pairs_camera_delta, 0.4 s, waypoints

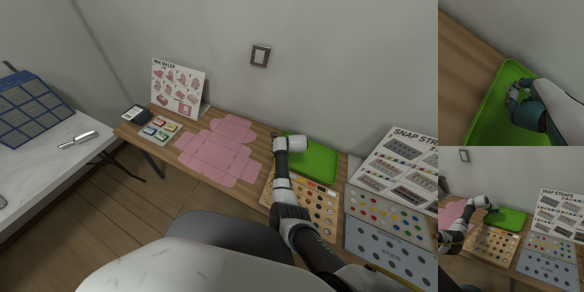R 370 29 817, 0 59 81, 56 -67 49, 0, tips 33 78 94, 29 110 121, 6 40 64, -10 37 59, -22 38 55. Base. Camera 1498, 0 -60 -80

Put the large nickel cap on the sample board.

position x=+0 y=+0 z=-5 rotation rx=-0.4 ry=-0.1 rz=+0.1 thumb thumb_x=+0 thumb_y=+0 thumb_z=+0 index index_x=+0 index_y=-2 index_z=+0 middle middle_x=+0 middle_y=-1 middle_z=+0 ring ring_x=+0 ring_y=+0 ring_z=+1 little little_x=+0 little_y=+0 little_z=+0 | base forward=+0 left=+0 turn_left=+0.0
